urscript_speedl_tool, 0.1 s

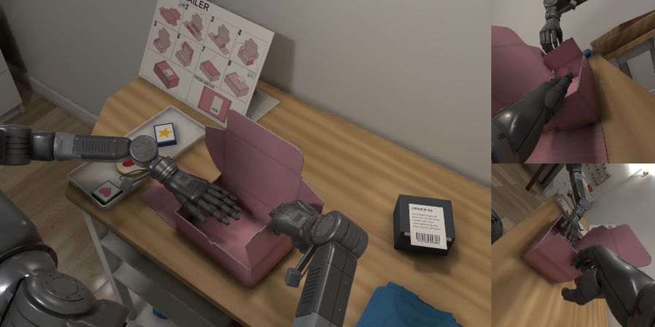R 84 915 624, 10 95 29, -72 -13 68, 49, tips 15 15 124, 21 79 126, 4 79 125, -13 79 121, -28 82 109. L -115 1043 760, 32 89 -33, -80 44 41, 28, tips 55 -104 74, 26 -141 100, 4 -154 102, -18 -144 98, -40 -122 85. Base. Camera 1047, -1 74 68, 100 1 0

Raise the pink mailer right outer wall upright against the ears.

speedl(in_tool([0.018, 0.089, 0.042, 0.31, -0.02, -0.04]), a=5) # right
rq_move(122) # right
set_thumb([0.000, 0.000, 0.000]) # right
set_index([0.000, 0.000, 0.000]) # right
set_middle([0.000, 0.000, 0.000]) # right
set_ring([0.000, 0.000, 0.000]) # right
set_little([0.000, 0.000, 0.000]) # right
speedl(in_tool([0.000, -0.003, 0.002, 0.00, 0.00, 0.00]), a=5) # left
rq_move(177) # left
set_thumb([-0.014, -0.003, -0.007]) # left
set_index([0.000, 0.000, 0.000]) # left
set_middle([0.000, 0.000, 0.000]) # left
set_ring([0.000, 0.000, 0.000]) # left
set_little([0.000, 0.000, 0.000]) # left
set_base([0.000, 0.000, 0.00])
